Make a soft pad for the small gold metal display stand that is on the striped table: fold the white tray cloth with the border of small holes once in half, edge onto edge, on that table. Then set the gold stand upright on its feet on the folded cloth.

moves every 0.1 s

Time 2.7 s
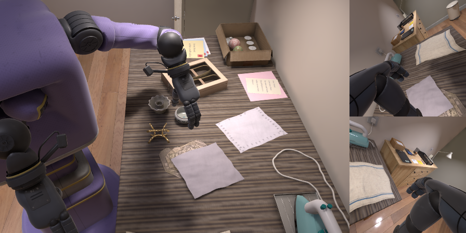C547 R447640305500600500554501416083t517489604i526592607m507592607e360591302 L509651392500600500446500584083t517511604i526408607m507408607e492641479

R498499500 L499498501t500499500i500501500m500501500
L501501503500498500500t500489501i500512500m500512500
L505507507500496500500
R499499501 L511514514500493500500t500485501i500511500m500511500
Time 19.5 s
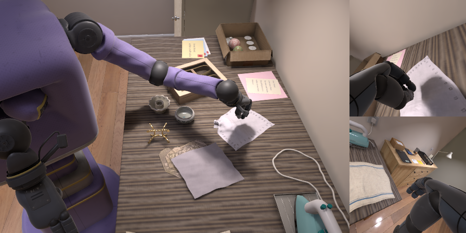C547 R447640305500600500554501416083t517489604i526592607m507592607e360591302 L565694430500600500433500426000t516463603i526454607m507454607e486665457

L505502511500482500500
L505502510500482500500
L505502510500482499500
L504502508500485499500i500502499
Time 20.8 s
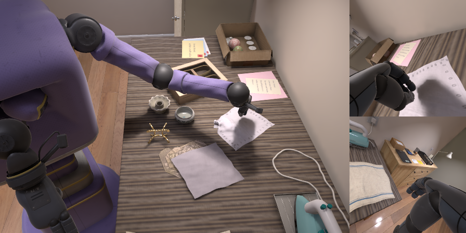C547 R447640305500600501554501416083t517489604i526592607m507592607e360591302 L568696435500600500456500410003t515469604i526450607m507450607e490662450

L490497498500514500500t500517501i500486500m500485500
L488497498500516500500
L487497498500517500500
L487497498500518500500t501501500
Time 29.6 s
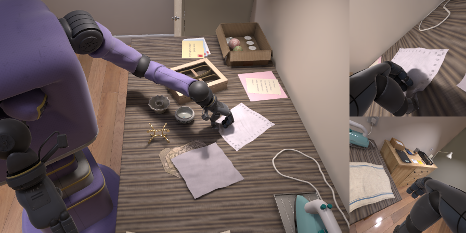C547 R447640305500600500554501416083t517489604i526592607m507592607e360591302 L547706429497600500403497478026t517481606i526439606m507439606e468670475

L498504500
L498505500
hold
hold
Lt500497500i500501501m500501501
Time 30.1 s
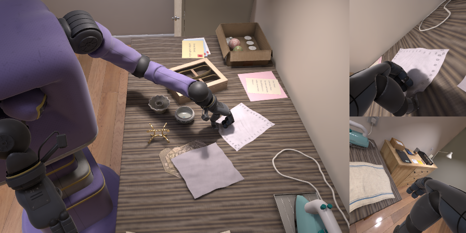C547 R447640305500600501554501416083t517489604i526592607m507592607e360591302 L547706429498600500403498477025t517481606i526440606m507440606e468670475

Lt500493499i500503500
L497503500t501484496i500509498m500504499
Lt502479493i500513495m500507498
Lt500501501i500501501m500501501
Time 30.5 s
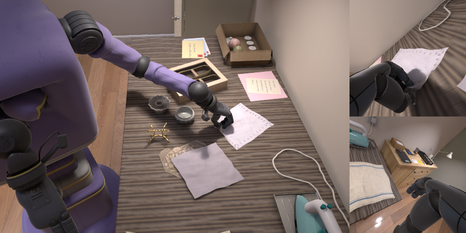C547 R447641305500600501554501416083t517489604i526592607m507592607e360591302 L547707429498600500403498478002t518465602i526447604m507447604e468670475

Lt500503501i500501500m500499501
Lt500495499i500506499m500501501
Lt502480491i500514494m500506498
Lt502478490i500516493m500507498
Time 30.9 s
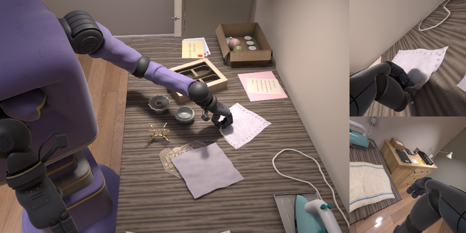C547 R447640305500600501554501416083t517489604i526592607m507592607e360591302 L547707429498600500403498478000t518464603i526449604m507449604e468670475

L498502500i500515493m500507498
L497503500
Lt502481491i500515493
Li500516493m500508498
Lt502480491
hold
L497503500t502479490i500517492m500509497
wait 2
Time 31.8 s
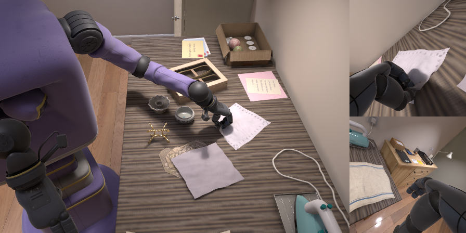C547 R447640305500600501554501416083t517489604i526592607m507592607e360591302 L547706429498600500403498477000t518464603i526449605m507449606e468670475

L498496500500500500500t502478489i500518491
L498494500500500501500
L498490501m500510496
L498487501
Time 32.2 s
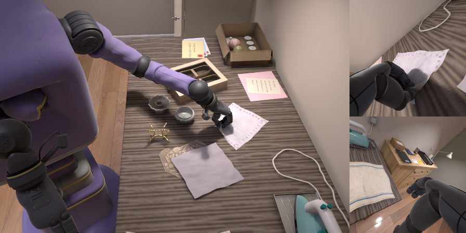C547 R447641305500600501554501416083t517489604i526592607m507592607e360591302 L547705429497600500403497477000t518465604i526449606m507449606e468670475

L499487500
L499489500
L499492500
hold
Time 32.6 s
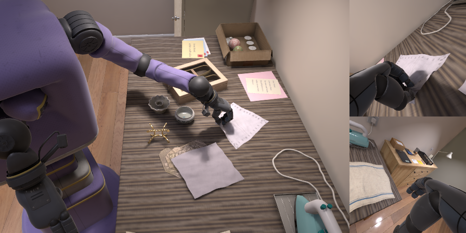C547 R447640305500600500554501416083t517489604i526592607m507592607e360591302 L547701429497600500403497478000t518465604i526449606m507449606e469669476

hold
hold
L503496500500496500500
L508492499500491499500
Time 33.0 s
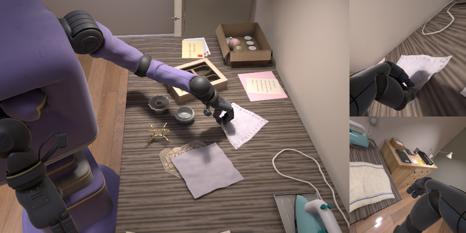C547 R447640305500600500554501416083t517489604i526592607m507592607e360591302 L548700429497600499404497473000t518465604i526449606m507449606e470669475

L512489498501487499500
L514488498501484499500
L515486498500483499500
L515486498500482499500
